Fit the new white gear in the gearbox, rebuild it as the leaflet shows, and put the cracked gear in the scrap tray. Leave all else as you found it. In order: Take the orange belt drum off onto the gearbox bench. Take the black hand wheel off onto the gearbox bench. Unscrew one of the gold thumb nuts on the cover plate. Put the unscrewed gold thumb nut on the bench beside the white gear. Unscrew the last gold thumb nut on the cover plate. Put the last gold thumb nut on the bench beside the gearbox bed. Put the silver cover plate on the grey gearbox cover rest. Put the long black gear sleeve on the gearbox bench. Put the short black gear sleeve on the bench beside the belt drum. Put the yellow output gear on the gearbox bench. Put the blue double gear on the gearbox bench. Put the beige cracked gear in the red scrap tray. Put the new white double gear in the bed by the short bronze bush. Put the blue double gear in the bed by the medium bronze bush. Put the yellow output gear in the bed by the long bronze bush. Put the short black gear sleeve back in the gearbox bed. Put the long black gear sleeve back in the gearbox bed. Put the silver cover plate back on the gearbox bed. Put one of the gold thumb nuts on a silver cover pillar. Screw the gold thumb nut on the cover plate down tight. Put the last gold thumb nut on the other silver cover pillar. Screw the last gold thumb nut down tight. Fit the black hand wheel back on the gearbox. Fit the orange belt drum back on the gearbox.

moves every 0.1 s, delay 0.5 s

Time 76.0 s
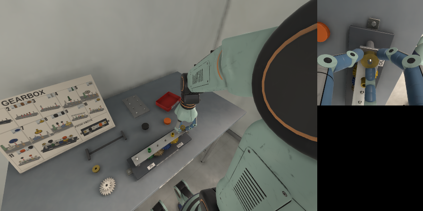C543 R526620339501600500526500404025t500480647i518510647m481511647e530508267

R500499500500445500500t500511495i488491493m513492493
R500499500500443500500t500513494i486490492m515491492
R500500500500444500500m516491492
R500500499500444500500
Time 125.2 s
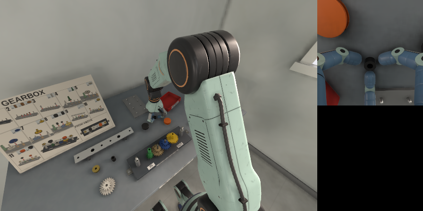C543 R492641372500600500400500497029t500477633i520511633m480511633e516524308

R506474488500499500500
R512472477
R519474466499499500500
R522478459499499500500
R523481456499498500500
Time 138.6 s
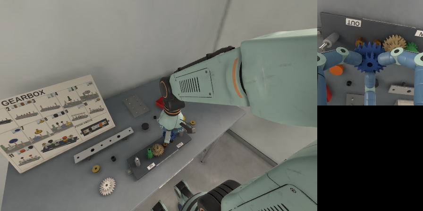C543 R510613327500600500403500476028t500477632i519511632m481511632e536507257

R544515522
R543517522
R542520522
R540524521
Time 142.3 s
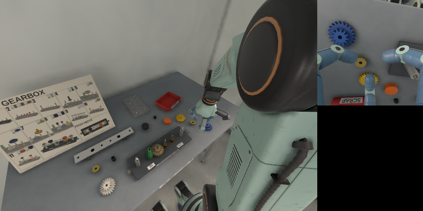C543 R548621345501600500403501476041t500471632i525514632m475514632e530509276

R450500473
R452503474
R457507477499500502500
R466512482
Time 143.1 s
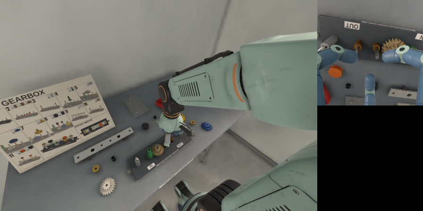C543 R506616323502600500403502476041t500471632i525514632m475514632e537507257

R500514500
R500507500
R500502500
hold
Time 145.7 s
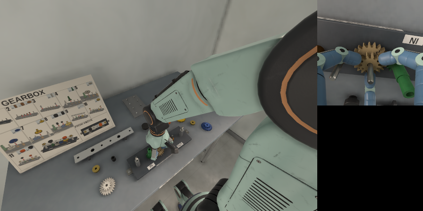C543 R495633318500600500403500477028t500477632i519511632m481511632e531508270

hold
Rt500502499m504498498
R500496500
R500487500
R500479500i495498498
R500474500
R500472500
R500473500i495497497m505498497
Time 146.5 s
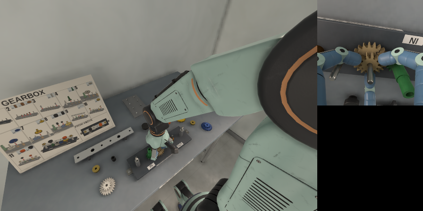C543 R495633318500600500403500477028t500477631i519511631m481510631e531508270

R501478505t500503499
R503485512500499500500
R505492524
R508497536500499500500
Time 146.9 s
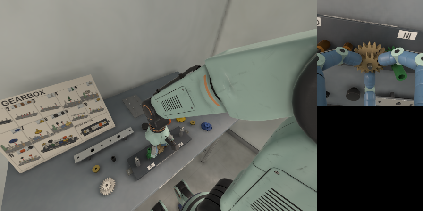C543 R495625318500600500403500477028t500477631i519511632m481510631e535507264

R510500545500498499500
R511502549
R512504551
R512505552501499500500
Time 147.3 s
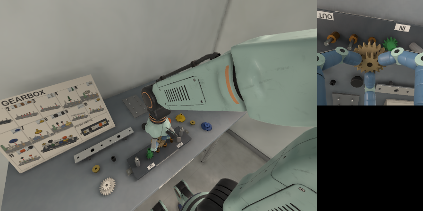C543 R496616320500600500403500476028t500477632i519511632m481510631e538507260

R512506551501498500500
R512506551
R512507552
R511508552501499500500
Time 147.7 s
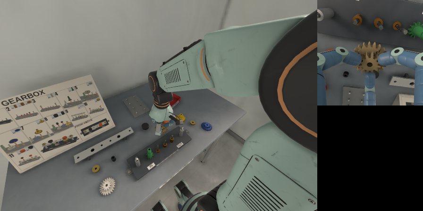C543 R500615338500600499403500474028t500477632i519511632m481510631e530508270

R511509551
R511510551501499500500
R511511550501498499500
R511512549
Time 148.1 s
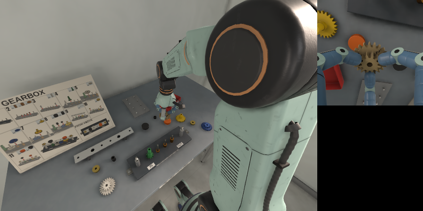C543 R506618360500600499404499473028t500477632i519511632m481510631e525512287

R510512544502499500500
R508512537
R505511527501499500500
R503510516
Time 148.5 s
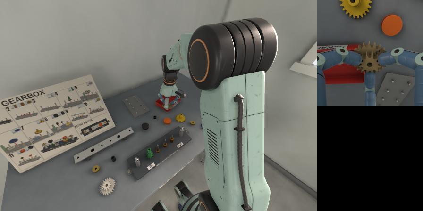C543 R511621382499600498404499472028t500477632i519511632m481510631e524521305

R502507508
hold
R500500501
hold
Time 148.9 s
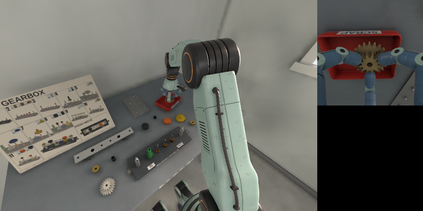C543 R516626401500600499405500470028t500477632i519511632m481510631e525532320

hold
R499501499501499500500
R498501497501499499500
R498501496
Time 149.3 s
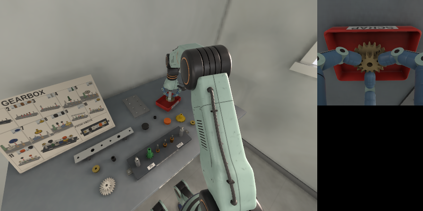C543 R517629405500600499405500469028t500477632i519511632m481510631e525536325

R498504498t500503498
R499505500
R500506500m505498498
R500505500
R500505500
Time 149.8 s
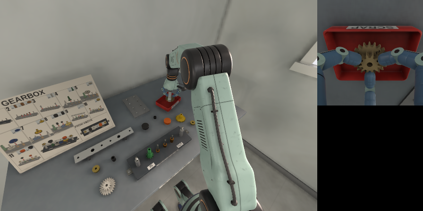C543 R517630405501600500405501468028t500477632i519511632m481510631e525535324

R500505500
R500505500
R500505500
R500505500
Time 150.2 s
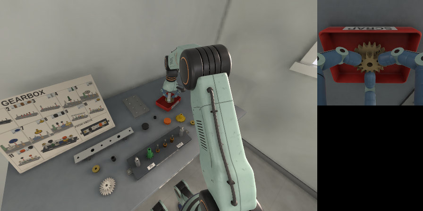C543 R516631404501600500405501468028t500477632i519511632m481511631e524535324

R500505500
R500506500
R500506500
R500505500
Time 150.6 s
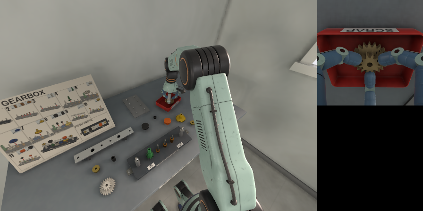C543 R516634404501600500405501468028t500477632i519511632m481510632e524536325

R500505500
R500505500
R500500500
hold
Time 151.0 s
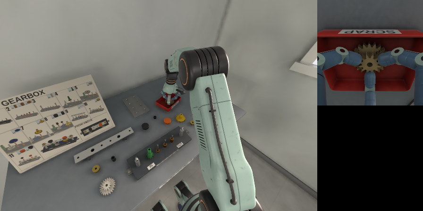C543 R516636404501600500405501468028t500477632i519511632m481510632e524537325

hold
hold
hold
hold
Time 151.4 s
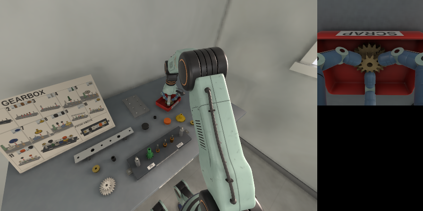C543 R516638405501600501405501468028t500477631i519511631m481511632e524537326

Rt500502499i496498498m504498498
Rt500501499i499499499m501499499
Rt500499500i501501500m499501500
Rt500497500i503502500m497502500
Rt500496500i504502500m496502500
Rm496502500
Rt500498501i502501501m497502501
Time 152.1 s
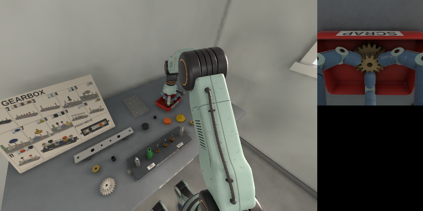C543 R516637404501600500405501468028t500477631i519511631m481511632e524537326

Ri501501501
Ri501501501
hold
R500498500
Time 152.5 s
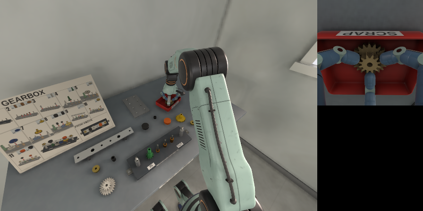C543 R516637404501600500405501468035t500473631i522512631m478512632e524537326

R500488500
R500478498t500499500i501501500m499501500
R496475491500501500500
R490475482500503500500
R482477469499504500500
R477480460499504500500
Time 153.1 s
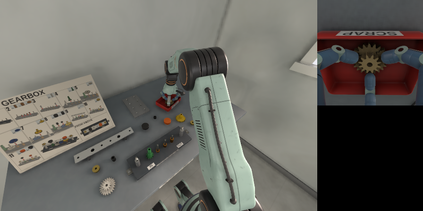C543 R516637404501600500405501468039t500472632i524513632m476514632e524537326

R475484455500504500500
R474488453500504500500
R473490453499504500500
R473492453499504500500
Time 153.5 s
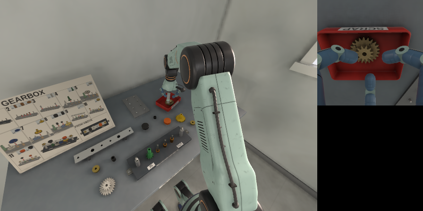C543 R514627401501600501405501470041t500471632i525514632m475514633e524532320

R473493452499504500500
R473494451499503501500
R472496451499503501500
R473497452499504500500
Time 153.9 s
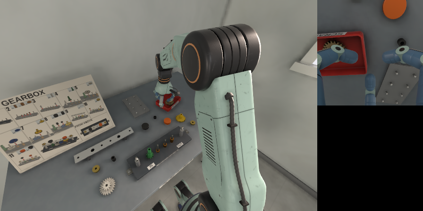C543 R503620382501600501403501476041t500471632i525514632m475515633e521521304

R473498452498504500500
R472499452498504501500
R472500451499503501500
R472501451499503501500
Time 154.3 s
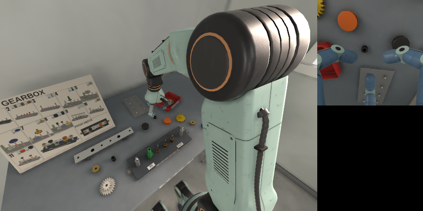C543 R491617362501600501402501482041t500471632i525514632m475515633e522514290

R472502452499504501500
R472503452499504500500
R473505452499504500500
R472507452499504501500
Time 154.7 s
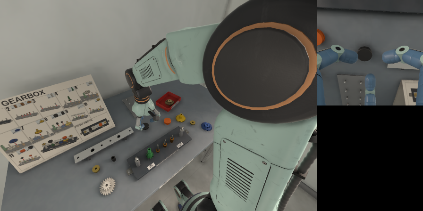C543 R479616341501600501401501488041t500471632i525514632m475515633e524510280

R472509452498504501500
R473511453498503501500
R474516454499504501500
R475520456499504501500
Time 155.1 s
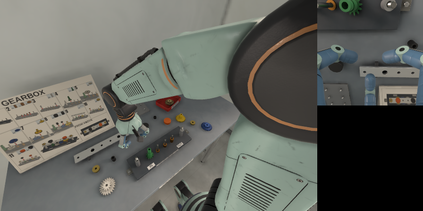C543 R467616320501600501400501493041t500471632i525514632m475515633e526509275

R480523465499504501500
R485525475499503501500
R491521486499502500500
R496515494
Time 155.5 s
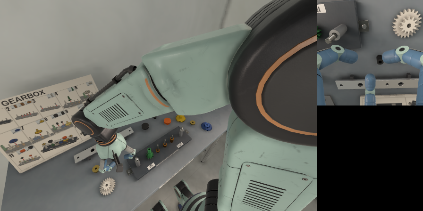C543 R455620300501600500400501499041t500471632i525514632m475515633e523510275

R499508498
hold
R500501500
hold
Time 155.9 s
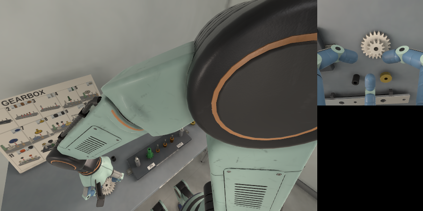C543 R446629285500600501400500505041t500471632i525514632m475515633e513512276

hold
hold
R500505500
R499510500500500501500
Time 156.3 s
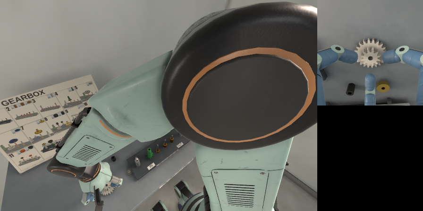C543 R445633283501600500400501505041t500471632i525514632m475515633e510513277

R499511501
R500509501
R500505500
hold
hold
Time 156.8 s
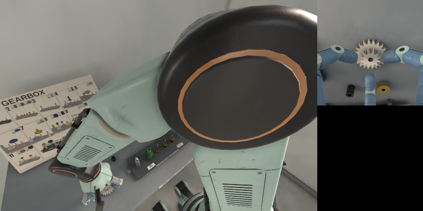C543 R445635284500600500400500505041t500471632i525514632m475515633e509514277

Rt500506500i496498500m504497500
hold
R500501500i496498500m504497500
Rt500503500i496498500m504498500
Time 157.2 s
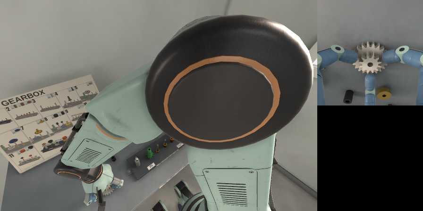C543 R445638284500600500400500505041t500471632i525514632m475515633e507514277

R500500500i496497500m504498500
Rt500498500i499499500m505498500
Rt500499499i498499498m502499498
Rt500502498i495498497m504498497
Ri495498497m504498497
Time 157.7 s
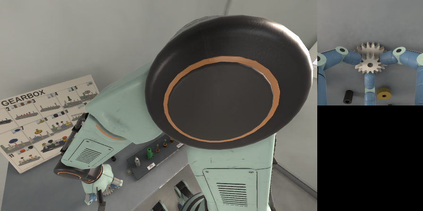C543 R445638284500600500400500505031t500477632i521512632m479512633e507515277

hold
hold
hold
R500501500
hold
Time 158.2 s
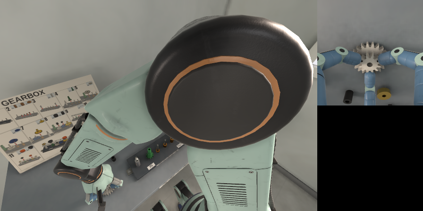C543 R445638284500600500400500505028t500477632i519511632m481510632e507515277

hold
R500497500t500503499i494497497m506497497
R501492500t500504498m506497496
R503481502t500502499i496498498m504498498
R507470505500498500500
R517463512500497500500
R527462520500496500500t500503499i495498498
R536468526500495499500i495497497m505497497
R541476529500494499500t500504498i494497497m506497496
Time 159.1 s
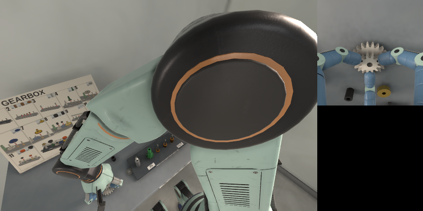C543 R445636284500600500400500505028t500477632i519511632m481510632e508514277

R543483531500494499500
R545488532500495499500
R546492533501495499500
R545497533501494499500
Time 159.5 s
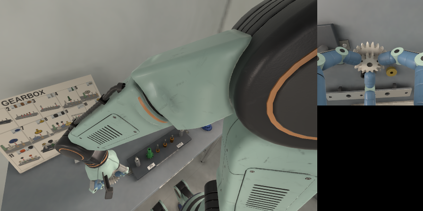C543 R454620290499600500400499500028t500477632i519511632m481510632e523510275

R543501531501494499500
R540505529501495499500
R531509521501496499500
R520512515501496499500
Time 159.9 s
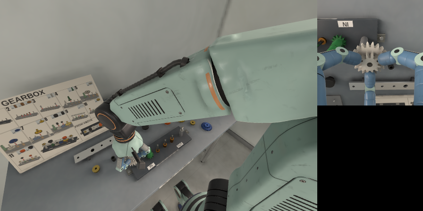C543 R473614303499600499400499492028t500477632i519511632m481510632e538507268

R510514508
R504512503
R501507500t500503498m505498497
Ri496498498m504498498
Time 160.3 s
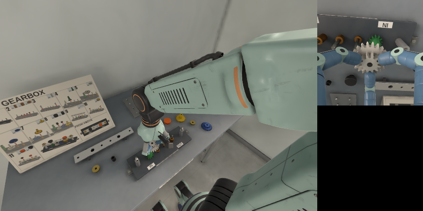C543 R491614315499600499401498484028t500477632i519511632m481510632e541507260

hold
hold
R500501500t500502499
R500501501500499499500
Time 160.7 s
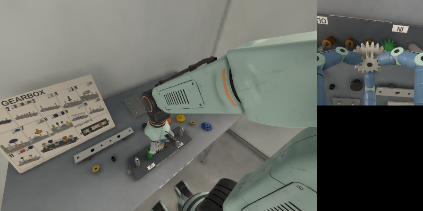C543 R495619318499600499402499481028t500477632i519511632m481510632e538507261

R500502501
R500504500
R500505500
R500505500
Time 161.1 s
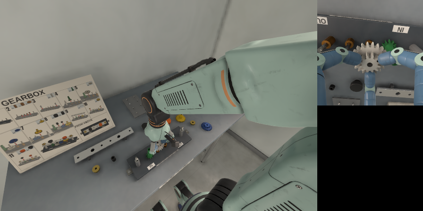C543 R495620318499600500402499481028t500477632i519511632m481510632e538507261

R500506500
R500506500
R500506500
R500505500
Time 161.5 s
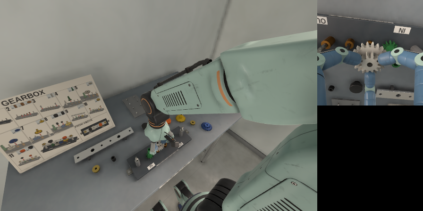C543 R495621318500600500402500480028t500477632i519511632m481510632e537507262

R500505500
R500505500
R500506500
R500506500
